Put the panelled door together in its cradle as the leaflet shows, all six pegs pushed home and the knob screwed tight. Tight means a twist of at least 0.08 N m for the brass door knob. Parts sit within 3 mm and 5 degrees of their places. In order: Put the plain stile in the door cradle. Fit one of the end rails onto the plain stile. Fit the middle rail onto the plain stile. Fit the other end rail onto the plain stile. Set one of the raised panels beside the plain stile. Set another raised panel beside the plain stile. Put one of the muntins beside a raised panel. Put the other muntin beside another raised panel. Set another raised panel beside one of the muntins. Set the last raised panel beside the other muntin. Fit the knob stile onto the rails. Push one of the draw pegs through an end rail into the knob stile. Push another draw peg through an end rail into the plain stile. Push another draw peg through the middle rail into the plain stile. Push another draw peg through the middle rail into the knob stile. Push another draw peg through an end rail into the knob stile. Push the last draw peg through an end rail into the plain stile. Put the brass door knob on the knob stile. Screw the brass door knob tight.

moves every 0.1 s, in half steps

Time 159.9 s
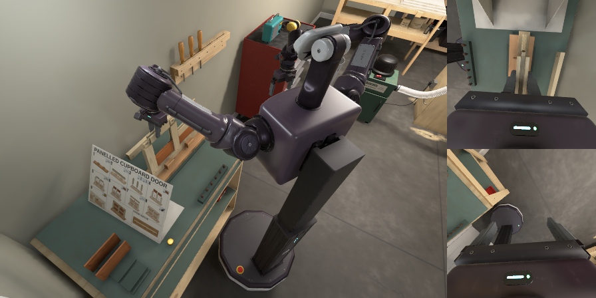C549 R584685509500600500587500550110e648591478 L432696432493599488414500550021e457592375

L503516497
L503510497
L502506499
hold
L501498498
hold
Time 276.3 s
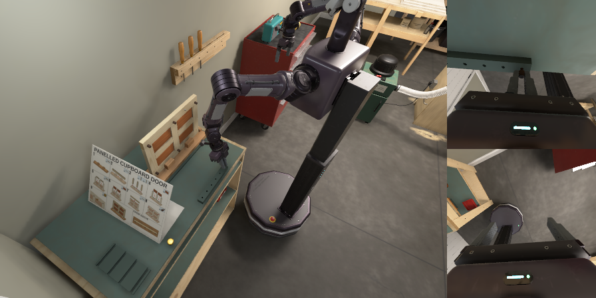C549 R602685598500600500570500571110e672591586 L513754433531593482550500586012e508619421

L502472501
L501462504503500505500
L495460511506500510500
L488462522509500515500
L481468532513500522500
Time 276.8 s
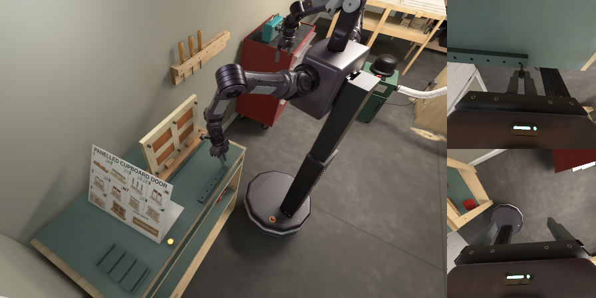C549 R602685598500600500570500571110e672591586 L512745436524596486550500586012e512610416

L477472539517500529500
L476474543519500532500
L476476545519500532500
L473478547519500532500
L471482546519500532500
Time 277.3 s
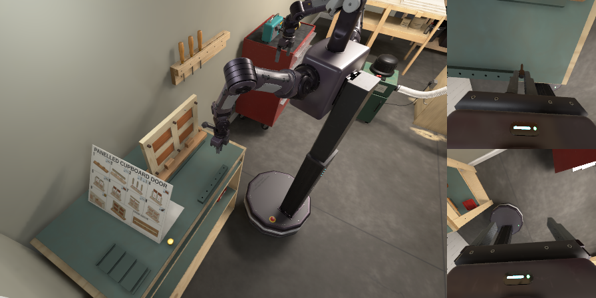C549 R602685598500600500570500571110e672591586 L504738448495600503550500586012e518602411

L471486548519500532500e504500493
L472490551519500532500
L473492549519500532500
L473494549520500532500
L472498551520500532500
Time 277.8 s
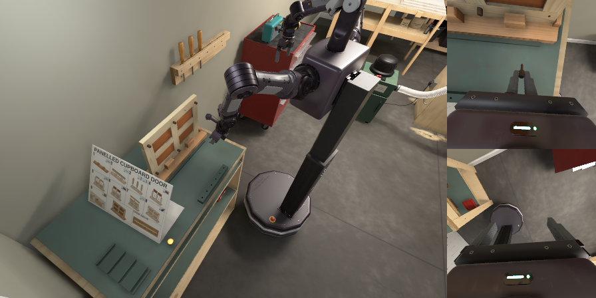C549 R602685599500600500570500571110e672591586 L496735462466592520550500587012e519606407

L473504549519500532500
L473508547519500532500
L476514545519502532500
L476518543520502532500
L477520539520500534500
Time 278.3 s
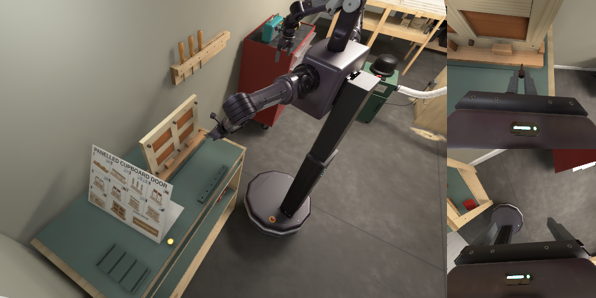C549 R602685599500600500570500571110e672591586 L488739476441573535551499586012e520630398

L479524534518500534500
L479526532518500534500
L481526534520500534500
L485524533519500532500
L488522530516502527500
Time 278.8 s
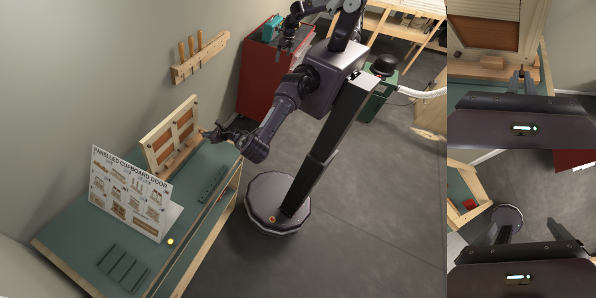C549 R602685598500600500570500571110e672591586 L482746484423546544550500587012e539669392

L492514521509502519500
L497506512506500510500
hold
hold
hold
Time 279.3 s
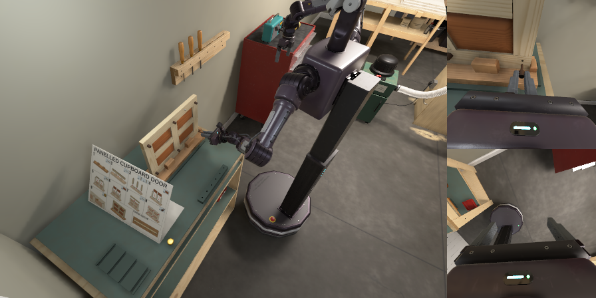C549 R602685599500600500570500571110e672591586 L480748488419536547550500587012e543678396

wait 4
L501500498
hold
hold
hold
L498498501501500502508
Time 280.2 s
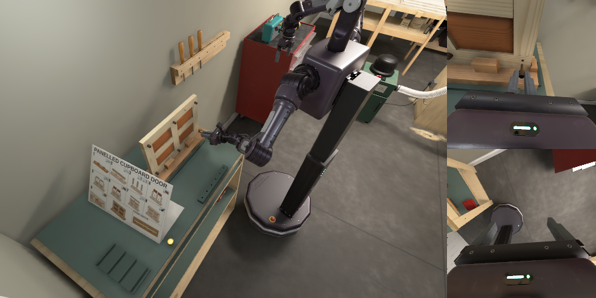C549 R602685599500600500570500571110e672591586 L480748488419536547550500587012e543677396

L490498506
L485500509
L483500510
L483498510
L483498510
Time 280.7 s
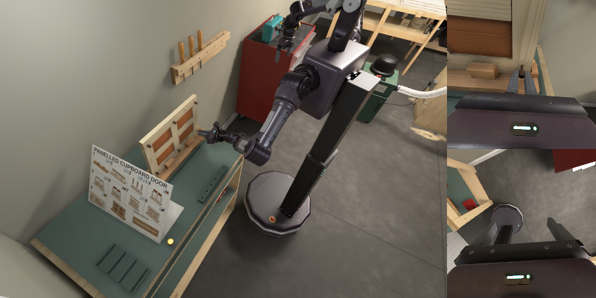C549 R602685599500600500570500571110e672591586 L476748490419535547550500586012e543679398

L481498509500500500508
L483498508
L488498507
L493498504
hold
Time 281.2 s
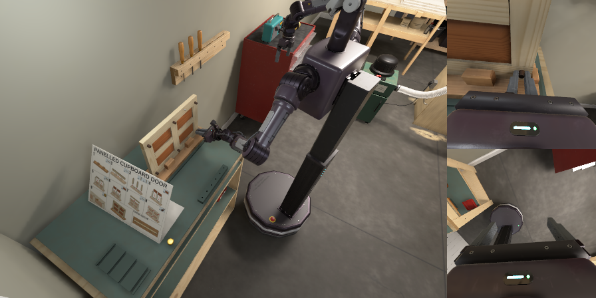C549 R602685599500600500570500571110e672591586 L472748493419535547550500587012e542680400

hold
hold
hold
hold
L500498500500500500510
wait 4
L501500498
hold
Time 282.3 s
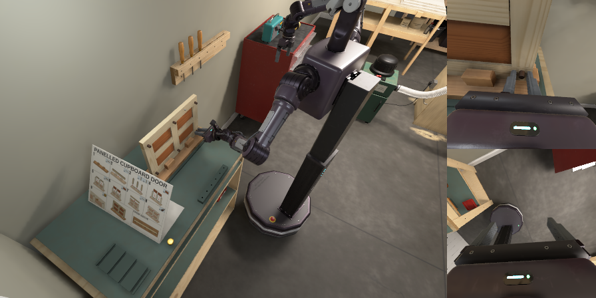C549 R602685599500600500570500571110e672591586 L472748493419535547550500586022e541680400

hold
hold
L515494491500500500504
L527486484498500499511
L529472483495500495500
L525454484490502489519
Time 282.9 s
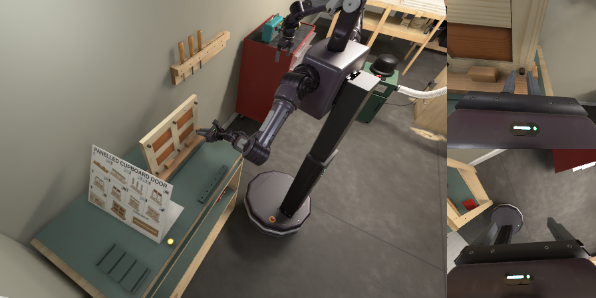C549 R602685599500600500570500571110e672591586 L476745490420538546550501586026e541676396

L513436491484504481500
L502424499481504476506
L499424502481502476500
L499432502481502478500
L501432502483504479500
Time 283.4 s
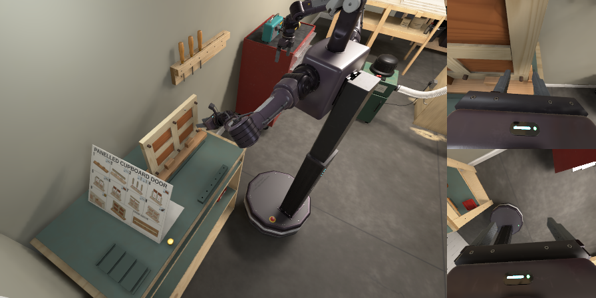C549 R602685598500600500570500571110e672591586 L477727489431560541554504584047e524642394

L502428501481504478500e457342553
L499426498479504478500e482378545
L499426496481504476500e504434518
L498426493483502477500
L498446491486500482500
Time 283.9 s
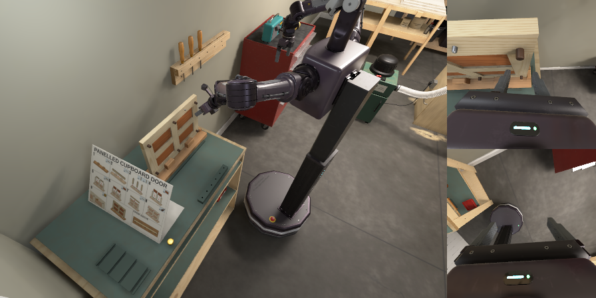C549 R602685599500600500570500571110e672591586 L477708490447578532559507581047e520612402

L500468492490500489500
L501486496
hold
L501498496
hold
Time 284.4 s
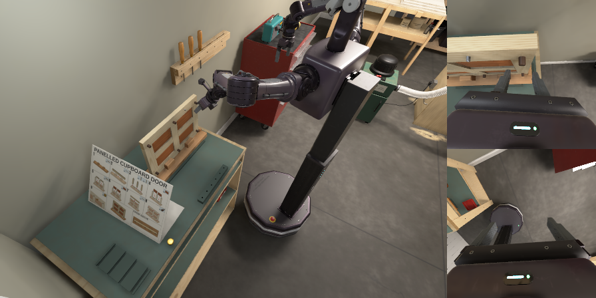C549 R602685599500600500570500571110e672591586 L477704489451582528559508580047e520610403

hold
hold
hold
B499502502
L502498499 B494509507
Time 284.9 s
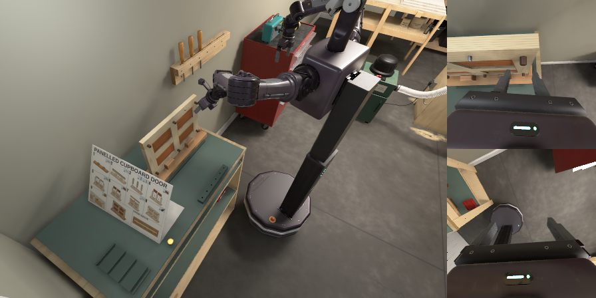C549 R601685598500600500570500571110e672591586 L476704488450582528559508581047e520610403

B486520515
B478531523
B472539531
B468545536
B466549538
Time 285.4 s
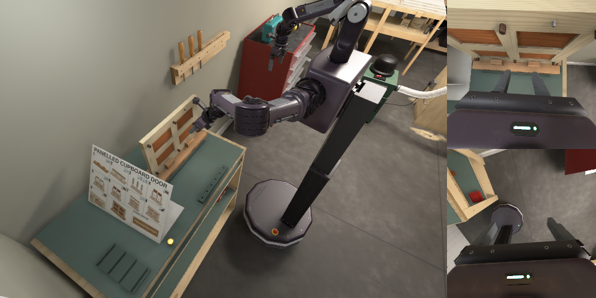C549 R584685569500600500562500579110e658591568 L472704447448582523549508587047e525610371

B465550538
B466548538
B469543535
B474537529
B480529522
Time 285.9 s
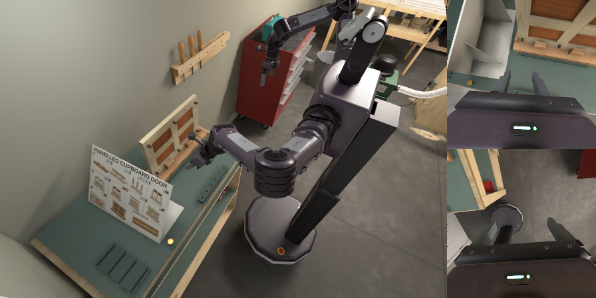C549 R568685533500600500551500586110e641591541 L473704397445582516538507592047e535610327

B487519515
B494508507
hold
hold
hold
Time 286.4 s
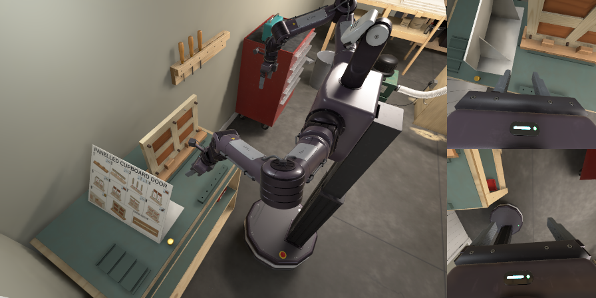C549 R566686530500600499550500587110e638591535 L474704392445582514536508593047e538610319

hold
hold
hold
hold
hold
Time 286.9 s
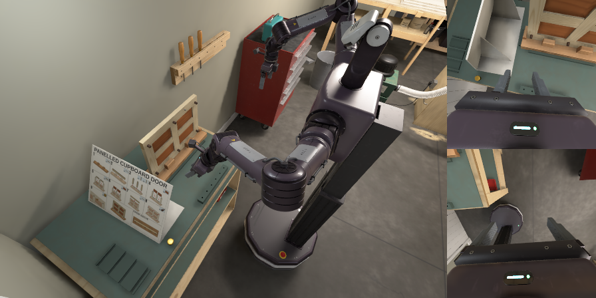C549 R566685528500600500550500587110e638591535 L474704390445582515536508593047e538610319

hold
L520506480499500498500
L536514456498502493500
L552520435497504489500
L563526419495502486500e544430507
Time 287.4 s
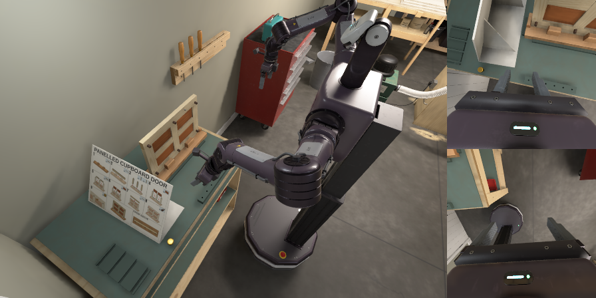C549 R566685529500600500550500587110e638591535 L482708380450586514538507592047e545604317

L568530415495502486500
L569530417493504486500
L568532415493504486500
L567534412495502486500
L563534411495502486500
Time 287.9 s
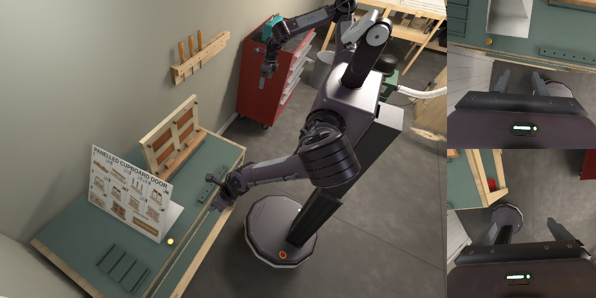C549 R566685529500600500550500587110e637591535 L500717356462592510541507591047e556589320

L557536410493504486500
L538544411494504484500
L514550417496502484500
L480550435495502486500
L448550455493504486500
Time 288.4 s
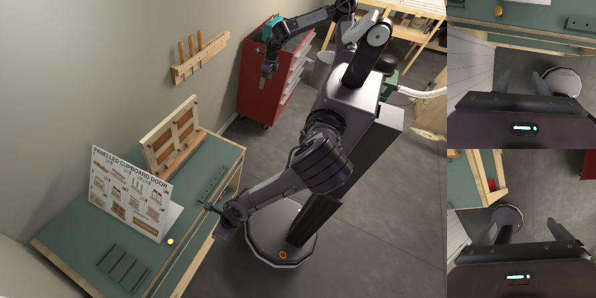C549 R567685529500600500550500587110e637591535 L503730335476597507545505589047e553593319

L422546475493502486500
L409538491495502486500
L409532501495504486500
L414526506495502488500
L424520505496500493500e490644477
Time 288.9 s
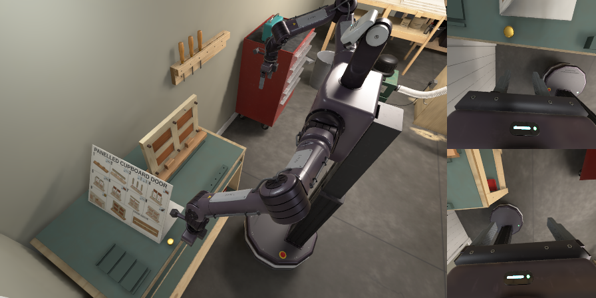C549 R566685529500600500550500587110e638591535 L478740333489599503548503588047e541618314

L438516500496500493500
L448516503496502493500
L454520502496502491500
L446518510496504491500
L441518513496504493500
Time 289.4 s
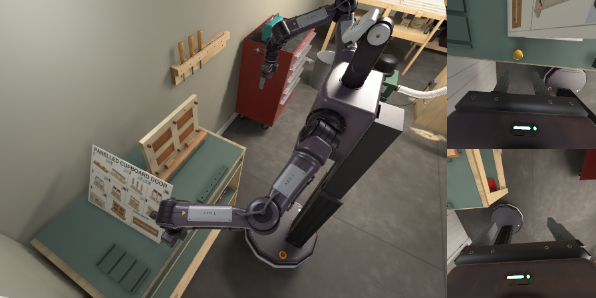C549 R566685528500600500550500587110e637590535 L462746334497600502549500587047e536656321

L448512509495502495500
L466506503497502497500
L485500500
L499496498498500499500
hold
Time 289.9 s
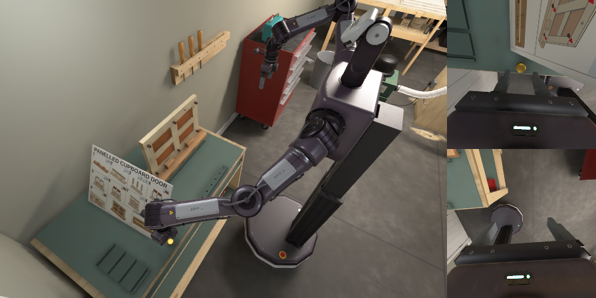C549 R567685529500600500550500587110e638590535 L455748335501600500550499586047e526660334

hold
hold
hold
hold
hold
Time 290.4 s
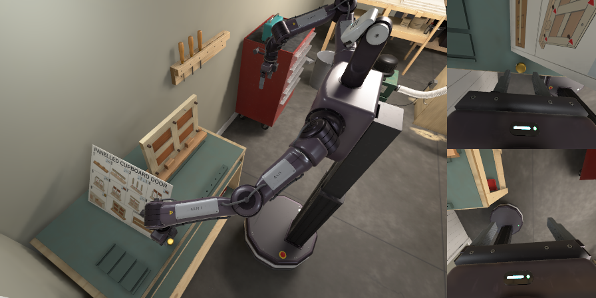C549 R566685529500600500550500587110e638590535 L455748335500600500550500586047e526660334

hold
hold
hold
L506496502
hold
hold
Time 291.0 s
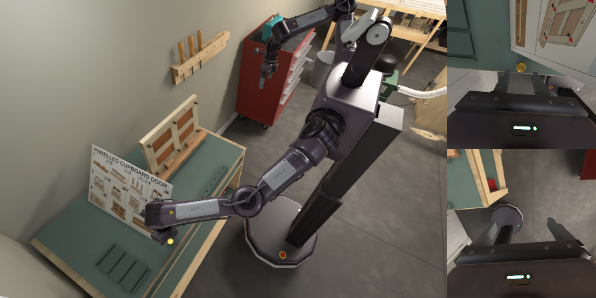C549 R566685529500600500550500587110e638590535 L455748335500600500550500586047e526660333

L504500501
L504512501
L504526501499500502500
L504536501
L504538501
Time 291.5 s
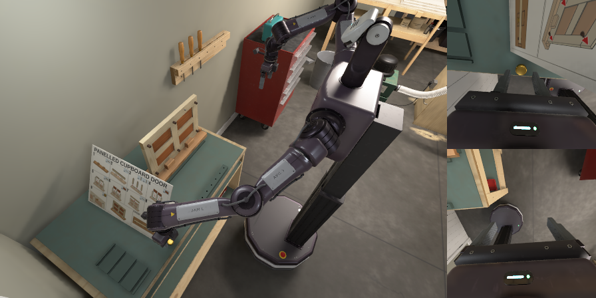C549 R566685529500600500550500587110e638590535 L455753335500600500550500586047e526662335

L504532501
L504524499
L504516501
L504508501
hold
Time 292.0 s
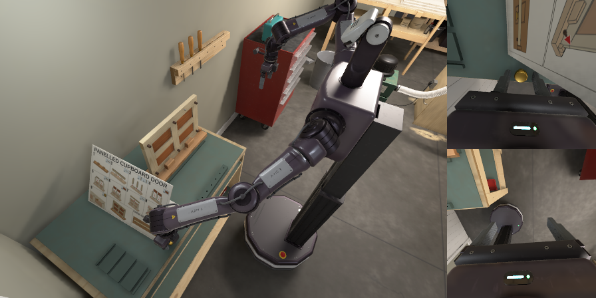C549 R566685529500600500550500587110e638590535 L455760335500600500550500586047e525664339

hold
L504496501500500500476
hold
hold
hold
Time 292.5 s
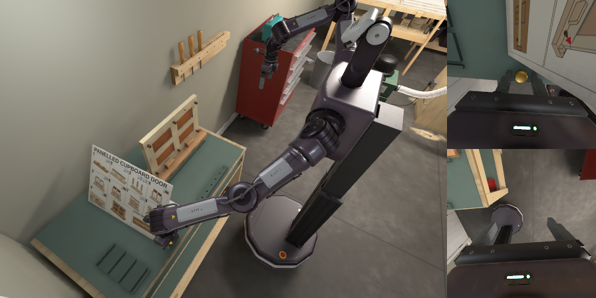C549 R566685529500600500550500587110e638590535 L455760335500600500550500586034e525664339

hold
hold
hold
L504498501500500500494
hold
hold
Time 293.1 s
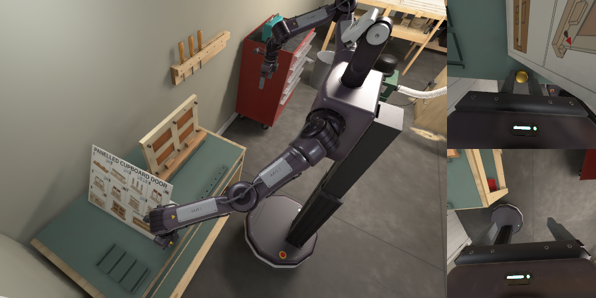C549 R566685529500600500550500587110e638590535 L455760335500600500550500586027e524664339

L504486501
L506472502
L506456500
L508442502
L512426503
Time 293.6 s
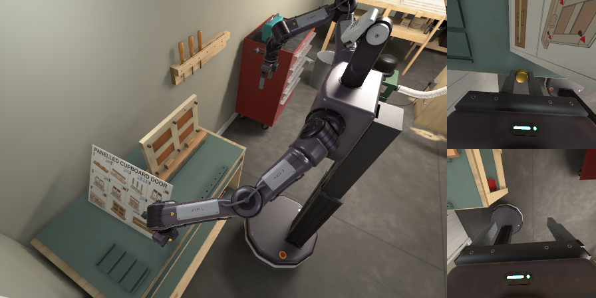C549 R566685528500600500550500587110e638590535 L456750335500600500550500586027e527661334

L515414504
L513412506e506458469
L513420506e501444471
L514444504e499450481
L510470501e502474492
